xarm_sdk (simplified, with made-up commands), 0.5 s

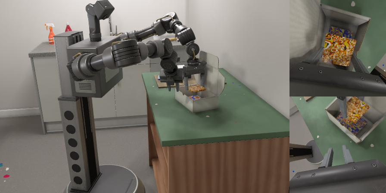R 499 -92 140, 1 52 -86, 100 0 1, 30. L 591 74 100, 10 -14 -98, -83 -56 0, 87. Base. Camera 744 -1538 652, -25 90 -35, 97 25 -4
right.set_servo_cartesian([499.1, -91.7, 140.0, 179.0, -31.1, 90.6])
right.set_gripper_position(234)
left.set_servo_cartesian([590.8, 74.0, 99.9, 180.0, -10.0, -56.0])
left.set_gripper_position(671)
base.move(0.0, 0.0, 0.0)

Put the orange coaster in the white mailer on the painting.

right.set_servo_cartesian([498.9, -91.5, 140.1, 179.0, -31.1, 90.6])
left.set_servo_cartesian([590.6, 74.2, 45.7, 180.0, -10.0, -55.9])
left.set_gripper_position(611)
